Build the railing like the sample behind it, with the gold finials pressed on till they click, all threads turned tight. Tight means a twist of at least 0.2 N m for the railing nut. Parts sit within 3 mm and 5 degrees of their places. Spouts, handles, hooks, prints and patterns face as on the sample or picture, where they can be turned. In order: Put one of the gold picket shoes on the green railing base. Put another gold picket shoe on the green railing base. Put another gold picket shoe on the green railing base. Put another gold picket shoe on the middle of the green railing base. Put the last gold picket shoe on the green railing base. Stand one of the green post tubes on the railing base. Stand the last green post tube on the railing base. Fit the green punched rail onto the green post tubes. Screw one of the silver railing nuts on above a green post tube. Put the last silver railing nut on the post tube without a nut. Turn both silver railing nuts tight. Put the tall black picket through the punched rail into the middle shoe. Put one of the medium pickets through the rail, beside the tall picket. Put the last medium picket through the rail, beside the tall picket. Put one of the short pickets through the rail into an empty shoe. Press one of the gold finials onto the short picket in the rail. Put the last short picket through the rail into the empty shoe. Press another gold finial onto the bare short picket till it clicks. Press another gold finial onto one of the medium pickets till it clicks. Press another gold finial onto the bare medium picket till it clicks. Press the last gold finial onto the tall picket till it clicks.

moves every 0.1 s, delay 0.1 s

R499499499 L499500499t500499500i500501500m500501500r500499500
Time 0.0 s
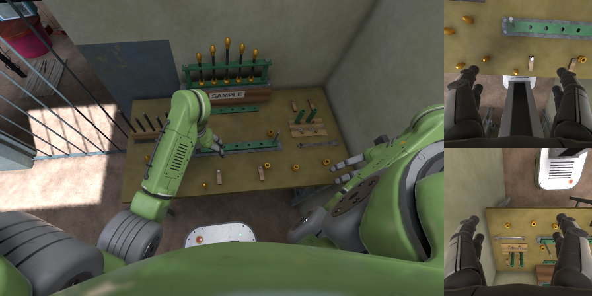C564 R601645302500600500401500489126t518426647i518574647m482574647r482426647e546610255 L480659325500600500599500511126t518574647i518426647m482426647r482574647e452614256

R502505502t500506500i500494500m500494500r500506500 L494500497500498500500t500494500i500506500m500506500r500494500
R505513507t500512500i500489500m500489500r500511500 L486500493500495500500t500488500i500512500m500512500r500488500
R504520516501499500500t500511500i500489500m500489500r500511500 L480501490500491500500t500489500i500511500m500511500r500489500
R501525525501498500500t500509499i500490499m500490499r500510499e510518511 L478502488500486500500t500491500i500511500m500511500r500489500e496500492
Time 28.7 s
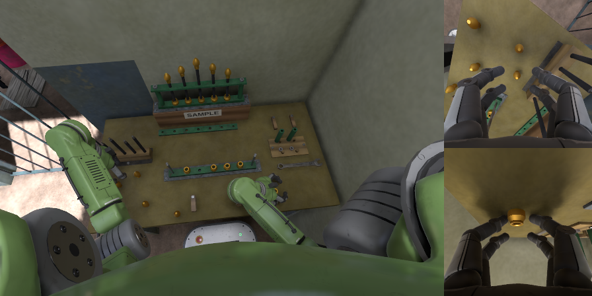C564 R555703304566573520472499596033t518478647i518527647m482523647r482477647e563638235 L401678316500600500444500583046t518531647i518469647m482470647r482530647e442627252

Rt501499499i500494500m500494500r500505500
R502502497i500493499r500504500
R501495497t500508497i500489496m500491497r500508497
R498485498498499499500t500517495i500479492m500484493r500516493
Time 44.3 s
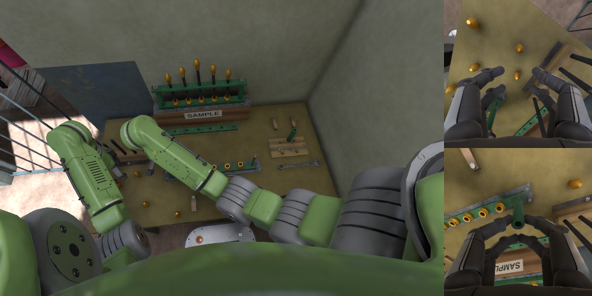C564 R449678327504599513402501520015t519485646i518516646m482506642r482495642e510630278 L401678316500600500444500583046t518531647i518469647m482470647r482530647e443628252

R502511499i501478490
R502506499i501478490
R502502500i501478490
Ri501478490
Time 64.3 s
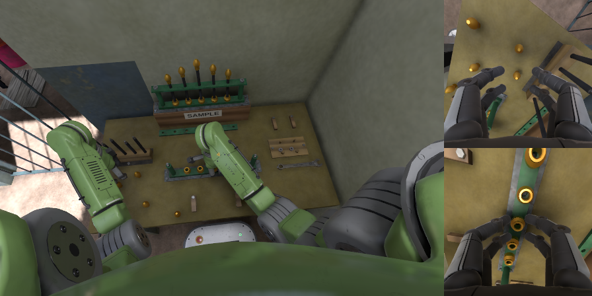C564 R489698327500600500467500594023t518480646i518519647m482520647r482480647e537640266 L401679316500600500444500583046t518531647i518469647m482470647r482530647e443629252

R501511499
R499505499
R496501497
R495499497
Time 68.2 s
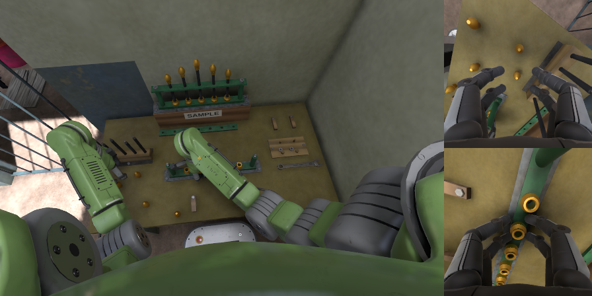C564 R474702324500600500459500591023t518480646i518519647m482520647r482481647e529639271 L401679316500600500444500583046t518531647i518469647m482470647r482530647e443629252

R501485499
R499482499
R495482499500499500500
R485487499500494500500
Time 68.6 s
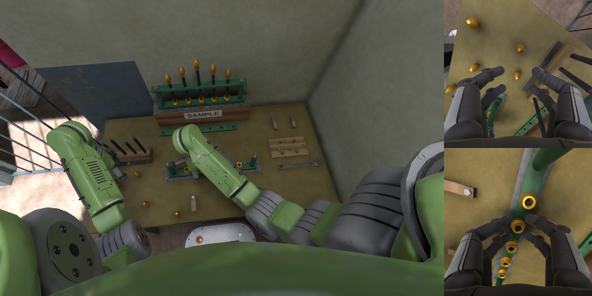C564 R473696324500600500459500591023t518480646i518519647m482520647r482481647e529638271 L401679316500600500444500583046t518531647i518469647m482470647r482530647e443629252

R476493500500490501500
R476501500500493501500
R480508499
R489513499
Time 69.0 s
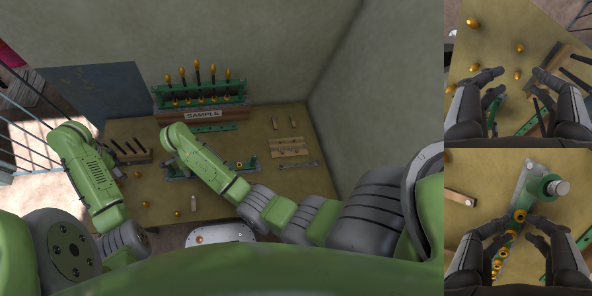C564 R464694325500600500450500587023t518480646i518519647m482520647r482481647e524636274 L401679316500600500444500583046t518531647i518469647m482470647r482530647e443629252

R497516499
R502514499
R501510499
R499505497
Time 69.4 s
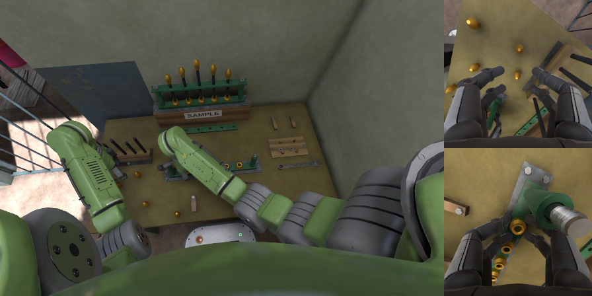C564 R462701324500600500450500587023t518480646i518519647m482520647r482481647e521636275 L401679316500600500444500583046t518531647i518469647m482470647r482530647e443629252

R496501496
R496500496
R497499496
R499499497r500499500
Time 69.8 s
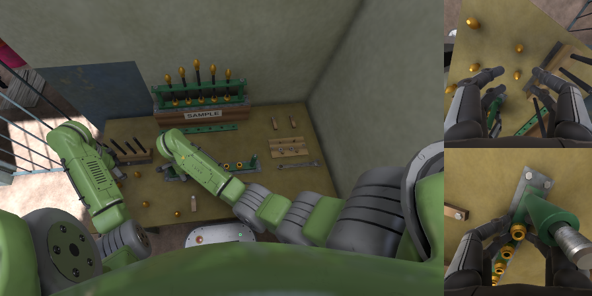C564 R460702323500600500450500587023t518480646i518519647m482520647r482481647e521636275 L401679316500600500444500583046t518531647i518469647m482470647r482530647e443629252

Rm500499500
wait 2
R501499498m500500499
hold
R500499498
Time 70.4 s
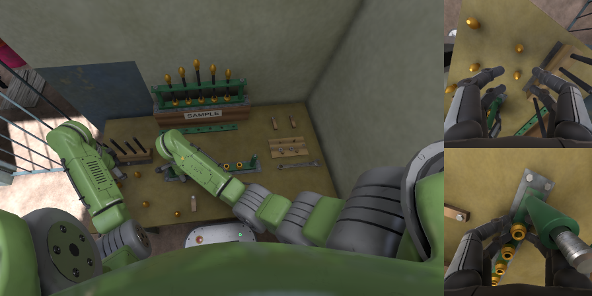C564 R460702323499600500450500587023t518480646i518519647m482520647r482480647e521636274 L401679316500600500444500583046t518531647i518469647m482470647r482530647e443629252

R501498499
R502492499
R502485499
R502484499
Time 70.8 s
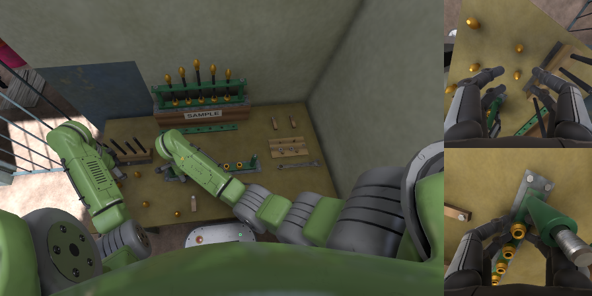C564 R460700322499600500450499587023t518480646i518519647m482520646r482480647e521636274 L401679316500600500444500583046t518531647i518469647m482470647r482530647e443629252

R501485501500499500500
R501488506500496499500
R500489511500493499500
R499491511500488500500
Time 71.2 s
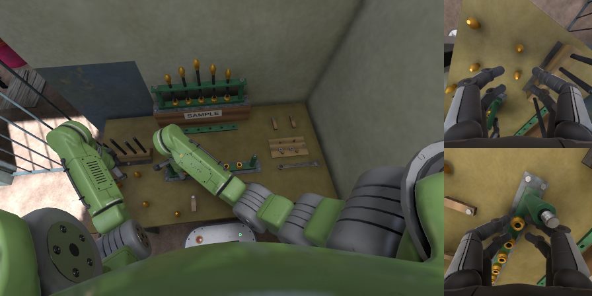C564 R460694324500600500448500585023t518480646i518519647m482520646r482480647e520635275 L401679316500600500444500583046t518531647i518469647m482470647r482530647e443629252

R499493510500483500500
R500495509500481500500
R500495509500482500500
R500494509500482500500
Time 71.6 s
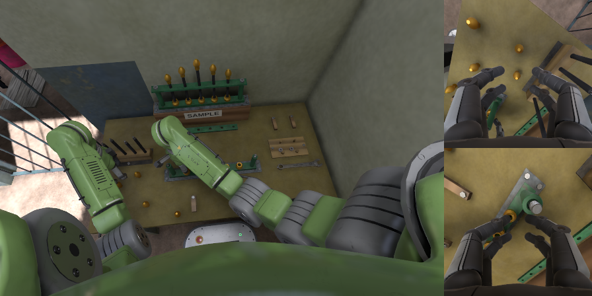C564 R460691328500600500430500571023t518480646i518519647m482520646r482480647e518633278 L401679315500600500444500583046t518531647i518469647m482470647r482530647e443629252

R500494509500481500500
R500495508501481500500
R500494509501483500500
R500493511500486501500
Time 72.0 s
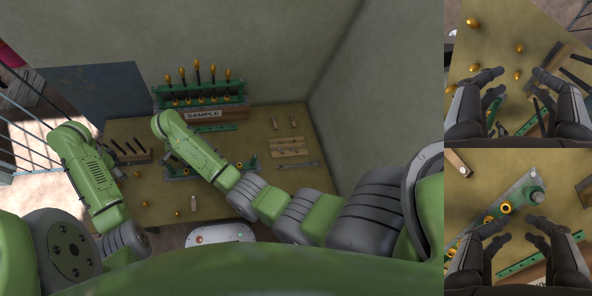C564 R459689333500600500412500548023t518480646i518519647m482520646r482480647e517631281 L401679315500600500444500583046t518531647i518469647m482470647r482530647e443629252

R500493512500490501500
R500496507500495500500
R500497502
hold
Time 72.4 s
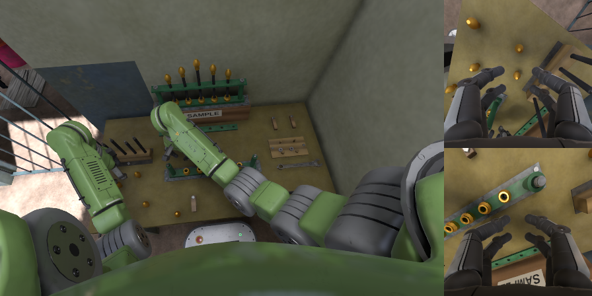C564 R459686337499600500406499534023t518480646i518519647m482520646r482480647e515629284 L401679315500600500444500583046t518531647i518469647m482470647r482530647e443629252

hold
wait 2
Rt500497502i500503501m500503502r500497501
Rt500484505i500516504m500516505r500484504
Rt500466504i500535504m500534504r500465504
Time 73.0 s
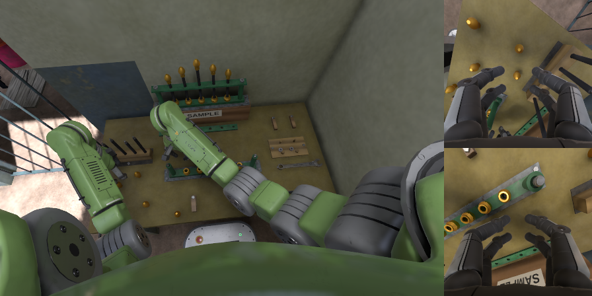C564 R459686337500600500406500534025t518479647i518520647m482521647r482480647e515629284 L401679315500600500444500583046t518531647i518469647m482470647r482530647e443629252

Rt500458499i500546499m500545499r500455499
Rt500465496i500538496m500538496r500462496
Rt500480495m500522495r500478495
Rt500491497
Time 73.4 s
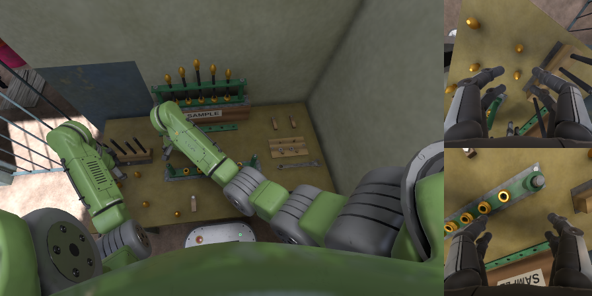C564 R459686337500600500406500534114t518435649i518565649m482565649r482435649e515629284 L401679315500600500444500583046t518531647i518469647m482470647r482530647e443629252

hold
hold
hold
R506501504500499500500t500511500i500495499m500494500r500506500
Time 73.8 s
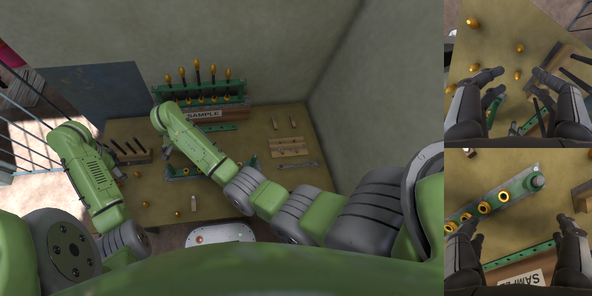C564 R459686337500600500406500534126t518426646i518573647m482574646r482426647e515629284 L401679315500600500444500583046t518531647i518469647m482470647r482530647e443629252

R510503509500498500500t500514500i500489499m500488500r500511500
R512504512500497500500t500512500i500489500m500488500r500512500
R513504513500496500500t500507500i500489500m500489500r500511500
R516504516500494500500t500505500i500488500m500488500r500511500
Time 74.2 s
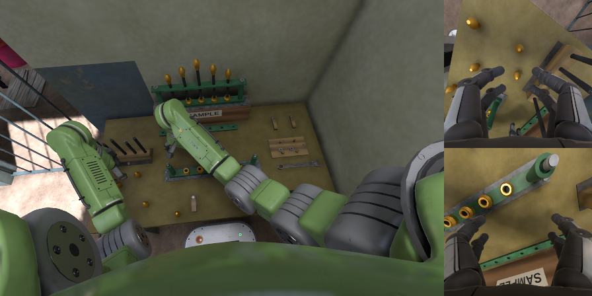C564 R462688341500600500405500532108t518439646i518563647m482563647r482437647e516629286 L401679316500600500444500583046t518531647i518469647m482470647r482530647e443629252

R519505519501493500500t500504500i500489500m500488500r500511500
R520507521501492500500t500505500i500489500m500488500r500511500
R521507522500492500500t500506500i500488496m500488495r500511497
R523507524500491500500t500508500i500488492m500488490r500511492
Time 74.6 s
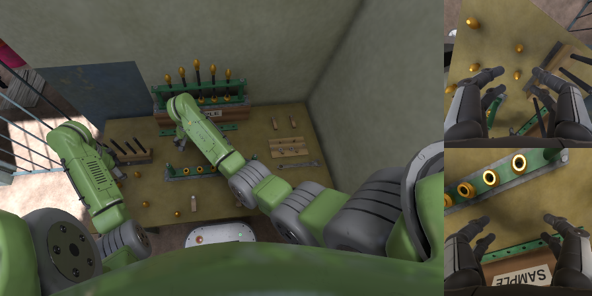C564 R469690349500600500402500521088t518446647i518550647m482548647r482450647e518629289 L401679315500600500444500583046t518531647i518469647m482470647r482530647e443629252

R526508527501490500500t500508500i500488487m500488485r500512487
R531510532501488500500t500509496i500489488m500489489r500512487
R534512536500486500500t500509492i500491492m500497494r500509492
R533513535500486500500t500509489i500497496m500497498r500503496
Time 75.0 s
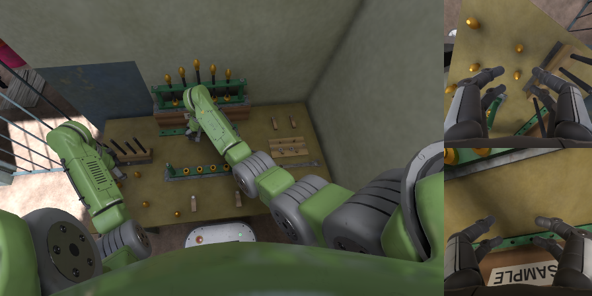C564 R481695362500600500400500506061t518456646i518533634m482531633r482467634e521627296 L401679315500600500444500583046t518531647i518469647m482470647r482530647e443629252

R528514529501488500500t500512488i500498499m500498499r500502499
R517517517501493500500t500509495i500497499r500503499
R507518506t500502504i500492498m500492498r500509498
R502511500t500495503i500499500m500499500r500501500
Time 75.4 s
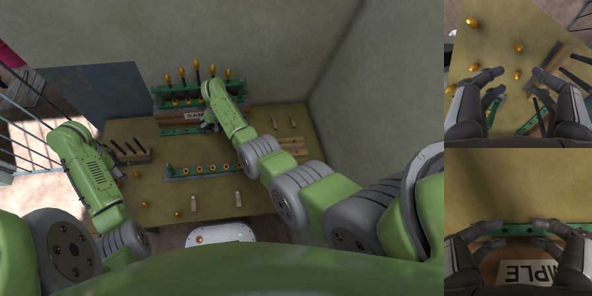C564 R492702374500600499401500489042t518470632i518528630m482529630r482472631e523622305 L401679315500600500444500583046t518531647i518469647m482470647r482530647e442629251

Rt500500496i500502501
Rt500503494
R501499499t500504496
R501501499t500498500i500499500m500499500r500501500
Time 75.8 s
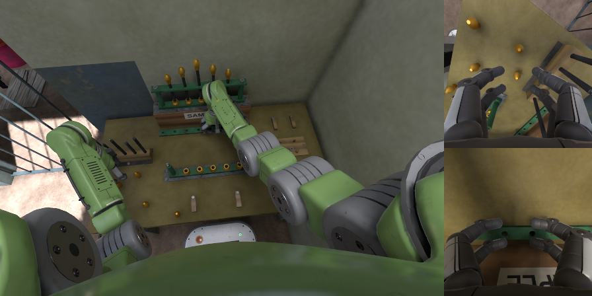C564 R492705374500600500401500489041t518470632i518527631m482527630r482473630e523621306 L401679315500600500444500583046t518531647i518469647m482470647r482530647e443629251

R500506499500501500500t500501499i500501500m500501500r500499500
R499512499500502500500
R499511500t500502499i500501500m500501500
R500509499
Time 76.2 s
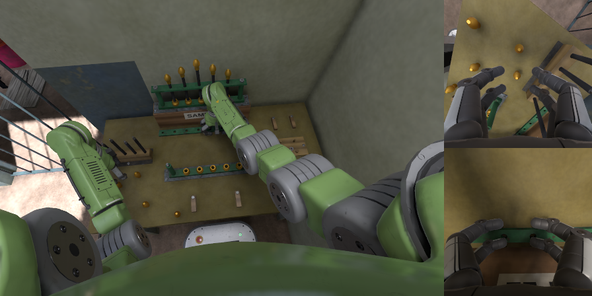C564 R492708374500600500400500490041t518471630i518528631m482528630r482473630e522620308 L401679315500600500444500583046t518531647i518469647m482470647r482530647e443628251

R500506499
R501504498
R507503496
R513503494m500501502r500500501
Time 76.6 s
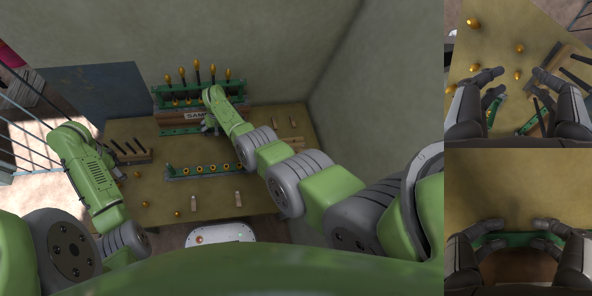C564 R492710375500600500400500490040t518472630i518528631m482527629r482472630e521619309 L401679315500600500444500583046t518531647i518469647m482470647r482530647e443629252

R518503492
R521503490r500497502
R523504489
R524504488m500496501r500496503
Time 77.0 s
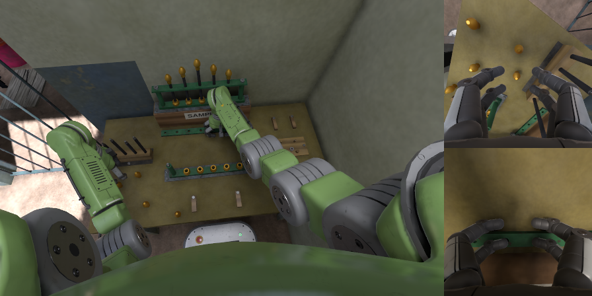C564 R497710373500600501400500490040t518472630i518528631m482531631r482475629e526624304 L401679315500600500444500583046t518531647i518469647m482470647r482530647e443629251

R524504488m500495500r500495503
R523504489
R522505490m500494500r500494503
R522505490m500494500
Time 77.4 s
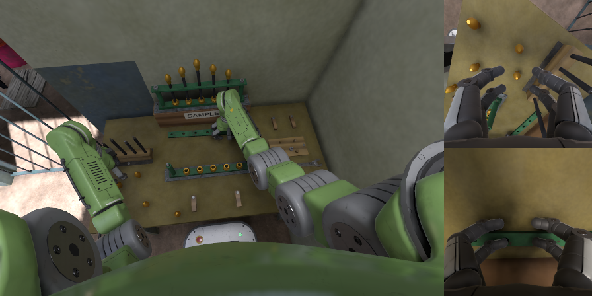C564 R505710370499600501400499490040t518472630i518528631m482531631r482475630e531629299 L401679316500600500444500583046t518531647i518469647m482470647r482530647e443629252

R521505490m500493500r500493503
R519505491r500493502
R514505493m500493499
hold
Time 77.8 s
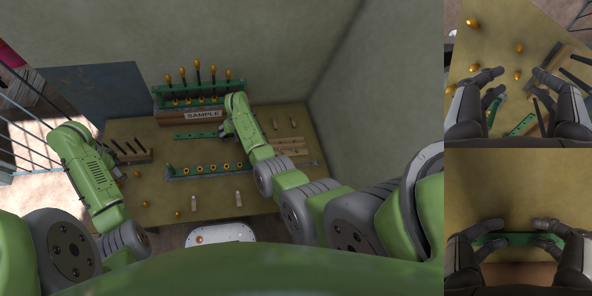C564 R512710368499600501400500490040t518472630i518528631m482529631r482473630e535632294 L401679316500600500444500583046t518531647i518469647m482470647r482530647e443629252

Rr500494502
hold
hold
hold
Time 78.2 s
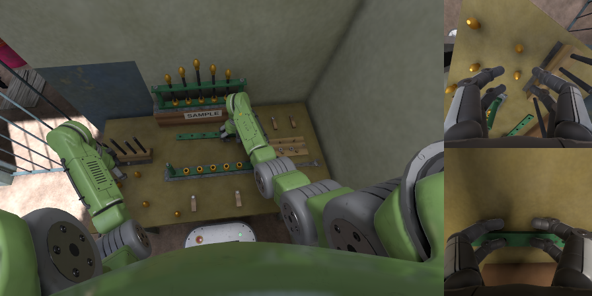C564 R513710367500600501400500490040t518472630i518528631m482526630r482470630e535632294 L401679316500600500444500583046t518531647i518469647m482470647r482530647e443629252

Rm500498500r500498503
Rm500499500r500499503
hold
Rm500501500r500499502
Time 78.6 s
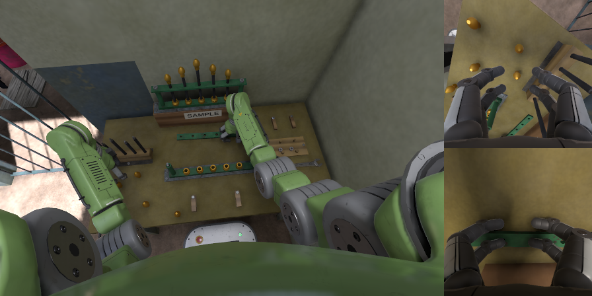C564 R513710367500600501400501490040t518472630i518528631m482524630r482470631e534632294 L401679316500600500444500583046t518531647i518469647m482470647r482530647e443629252

Rm500502501r500499502
R503504494m500503501r500500502
R504504490m500503501
R505504486m500503501
R506504484499500501500m500503501r500499501
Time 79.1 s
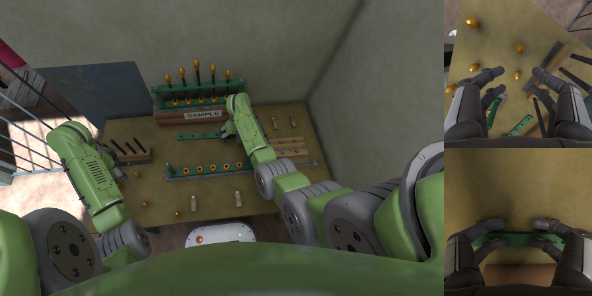C564 R514710366500600501400501490040t518472630i518528631m482526630r482472631e535633292 L401679315500600500444500583046t518531647i518469647m482470647r482530647e443629252

R506504485m500503501
R505504487
R504501491m500503501r500497501
R502497494
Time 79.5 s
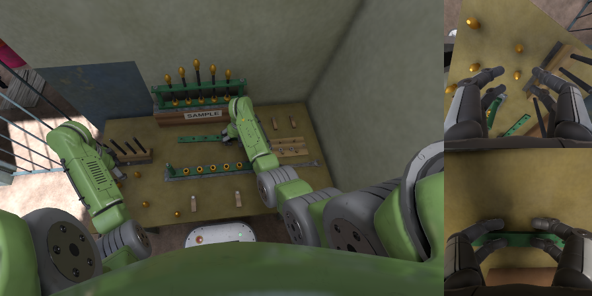C564 R515710362500600502400500491040t518472630i518528631m482527630r482473631e536635288 L401679315500600500444500583046t518531647i518469647m482470647r482530647e443629252

R500490497499498500500
R498483499500496500500m500502501r500497501
R494483500500487500500m500499500r500500499
R489488501500476500500r500501499
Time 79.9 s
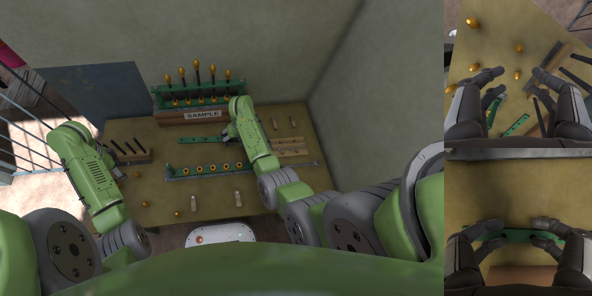C564 R515706361500600501401500488040t518472630i518528631m482530631r482471632e536635286 L401679315500600500444500583046t518531647i518469647m482470647r482530647e442628251

R485493503500469500500
R484496503500467500500
R484497503499467500500r500501500
R484497502499467500500
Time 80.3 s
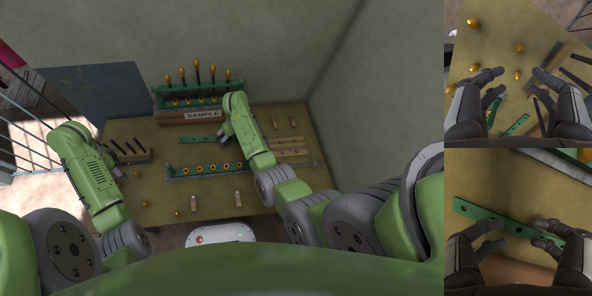C564 R509703362500600501415500448040t518472630i518528631m482529631r482471631e534633289 L401679315500600500444500583046t518531647i518469647m482470647r482530647e442629252

R484496502500467501500
R484496502500468501500
R484496503501468500500
R485497502501467500500
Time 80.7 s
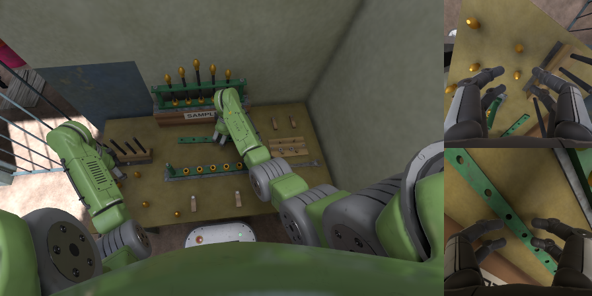C564 R502701364500600499450499413040t518472630i518528631m482529631r482472631e531630293 L401679315500600500444500583046t518531647i518469647m482470647r482530647e443628251

R485499502500467500500
R485501503500469500500
R488507502500477501500
R494514500500490501500
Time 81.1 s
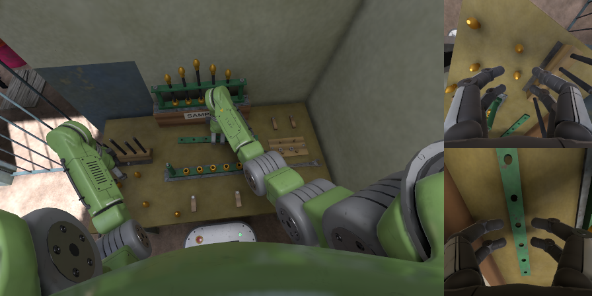C564 R495701365500600500498500400040t518472630i518528631m482528631r482472631e527628296 L401679315500600500444500583046t518531647i518469647m482470647r482530647e443629252

R499512499
R501505499
R501500499
hold
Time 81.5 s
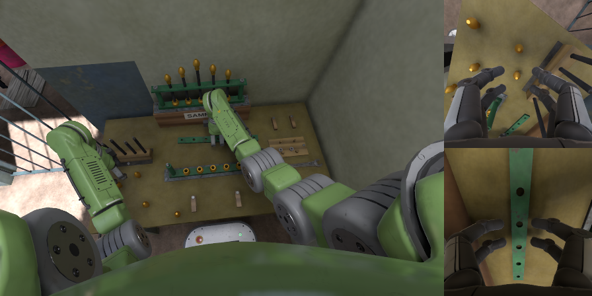C564 R493706365500600499507499400040t518472630i518528631m482528631r482472631e526627297 L401679315500600500444500583046t518531647i518469647m482470647r482530647e443628251

hold
R502502499500501500500
R504505498501503500500
R504507498501503499500
